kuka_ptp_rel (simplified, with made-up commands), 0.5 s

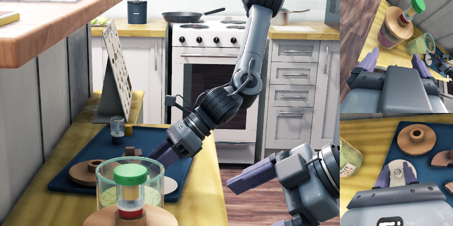R joints 16 41 -89 89 36 -29 -127, 387 -174 60, 73 19 -65, 25 -97 0, 37. L joints -60 40 -11 121 15 -4 52, 234 281 183, 79 -22 -57, 5 -91 41, 94. Torso joints 651. Base. Camera 320 908 516, 3 -96 -29, -100 -3 1

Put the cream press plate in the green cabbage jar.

R: PTP_REL {A1 -0.01, A2 -0.48, A3 0.03, A4 -0.97, A5 -0.16, A6 0.43, A7 0.32}
R: GRIP(12.4)
